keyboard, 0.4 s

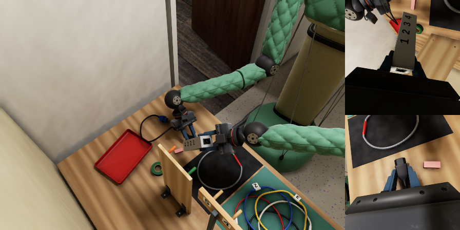R 40 1141 649, 36 75 -56, -84 0 -55, 29. L 75 936 515, -84 51 15, 10 42 -90, 44. Camera 1170, -4 82 57, 100 4 0

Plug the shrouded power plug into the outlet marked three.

R> d14 r78 w24 e6 j3 x9 L> r18 w24 k10 e1 l4 x10
